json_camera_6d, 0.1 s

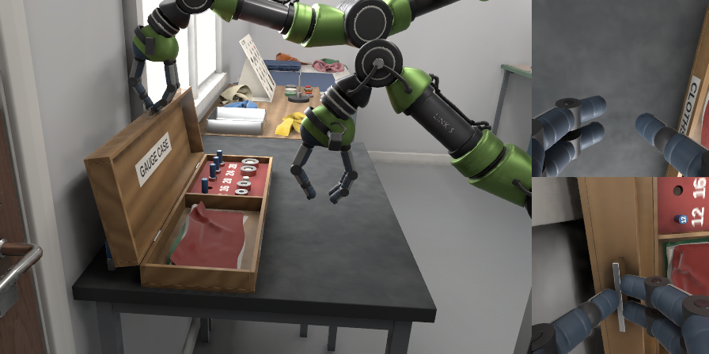R -230 -153 966, -11 92 36, 99 13 -1, 0, tips 0 -9 145, 12 8 146, -12 8 146. L 100 25 826, -3 93 36, -100 -4 4, 23, tips 0 21 145, 12 -19 147, -12 -19 147. Base. Camera 464, 3 -93 -36
{"right": {"position": [-0.230, -0.153, 0.966], "rotation": [0.058, -0.359, 0.932, 0.992, 0.127, -0.013], "gripper": 0.000, "thumb": [0.000, -0.009, 0.145], "index": [0.012, 0.008, 0.146], "middle": [-0.012, 0.008, 0.146]}, "left": {"position": [0.100, 0.025, 0.826], "rotation": [-0.056, 0.363, -0.930, -0.998, -0.044, 0.043], "gripper": 0.023, "thumb": [0.000, 0.021, 0.145], "index": [0.012, -0.019, 0.147], "middle": [-0.012, -0.019, 0.147]}, "base": [0.000, 0.000, 0.000]}

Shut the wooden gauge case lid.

{"right": {"position": [-0.223, -0.155, 0.965], "rotation": [0.058, -0.359, 0.932, 0.989, 0.147, -0.005], "gripper": 0.000, "thumb": [0.000, 0.006, 0.138], "index": [0.012, -0.002, 0.141], "middle": [-0.012, -0.003, 0.141]}, "left": {"position": [0.101, 0.025, 0.825], "rotation": [-0.056, 0.362, -0.931, -0.998, -0.045, 0.043], "gripper": 0.023, "thumb": [0.000, 0.021, 0.145], "index": [0.012, -0.019, 0.147], "middle": [-0.012, -0.019, 0.147]}, "base": [0.000, 0.000, 0.000]}
